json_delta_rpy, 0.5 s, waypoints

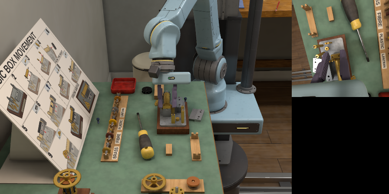R 550 -186 71, 51 0 -86, 0 -100 0, 26. Base. Camera 1441 -172 641, -85 -6 -52, -5 100 -4

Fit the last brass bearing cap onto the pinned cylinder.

{"arm": {"position": {"x": -42.8, "y": 1.2, "z": 28.7}, "rotation": {"roll": -0.3, "pitch": -1.6, "yaw": 1.5}, "grip": 0.20}, "base": {"forward": 0.0, "left": -0.3, "turn_left": 0.0}}
